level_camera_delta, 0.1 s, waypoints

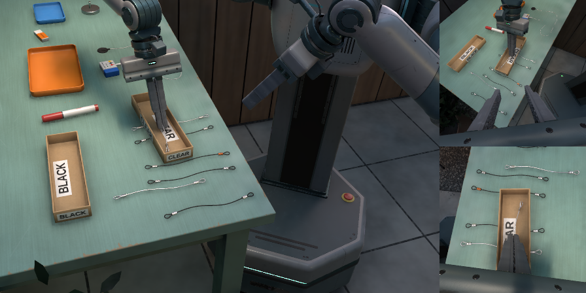R -95 716 923, 18 95 -26, -94 9 -32, 1. L 108 527 783, -46 84 29, 53 0 85, 56. Camera 741, 4 65 76, 100 -6 0

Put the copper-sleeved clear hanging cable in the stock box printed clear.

R500500500500500500499 L499500500501499500500
